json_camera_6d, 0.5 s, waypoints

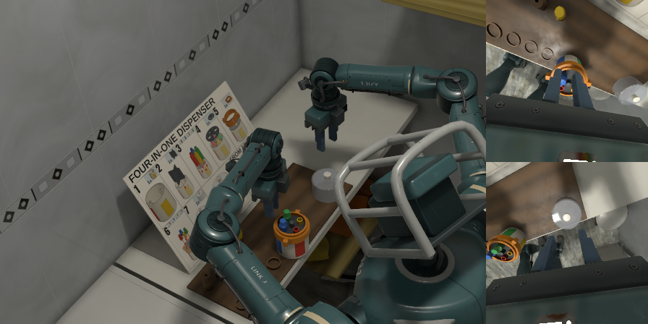R 211 -53 1877, 10 73 68, 67 -55 50, 38. L 69 110 1778, 9 72 69, 37 -66 65, 19. Base. Camera 1450, -9 -73 -68
{"right": {"position": [0.211, -0.053, 1.877], "rotation": [-0.736, -0.405, 0.542, 0.670, -0.552, 0.496], "gripper": 0.038}, "left": {"position": [0.069, 0.110, 1.778], "rotation": [-0.925, -0.194, 0.326, 0.368, -0.663, 0.652], "gripper": 0.019}, "base": [0.000, 0.000, 0.000]}

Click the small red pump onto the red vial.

{"right": {"position": [0.211, -0.053, 1.877], "rotation": [-0.736, -0.405, 0.543, 0.670, -0.552, 0.496], "gripper": 0.038}, "left": {"position": [-0.058, 0.189, 1.758], "rotation": [-0.824, -0.333, 0.458, 0.559, -0.604, 0.567], "gripper": 0.019}, "base": [0.000, 0.000, 0.000]}
